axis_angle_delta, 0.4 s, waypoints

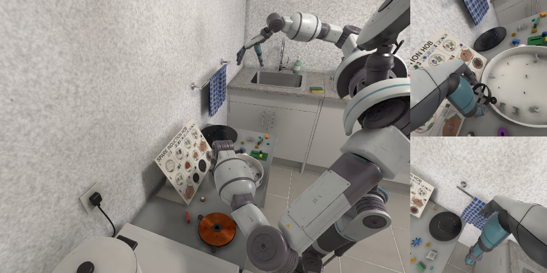R 569 -518 1297, 0 0 -100, 100 0 0, 119, tips 21 -14 152, 30 130 154, 6 130 155. L 592 46 890, 0 0 -100, -66 75 1, 41, tips 21 -16 153, 21 -98 155, 8 -56 79. Base. Camera 301 879 1702, 33 -76 -56, -93 -37 -4

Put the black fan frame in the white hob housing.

right position: 0.1 0.0 0.2; rotation: 0.05 -0.99 -0.10 0.2; thumb: 0.0 0.0 0.0; index: 0.0 0.0 0.0
left position: -5.4 -5.4 -1.0; rotation: -0.67 -0.30 0.68 0.3; gripper: 2.6; thumb: 0.1 -2.0 -0.3; index: 0.2 2.0 -0.3; middle: 0.0 0.0 0.0
base: -0.1 0.0 0.0
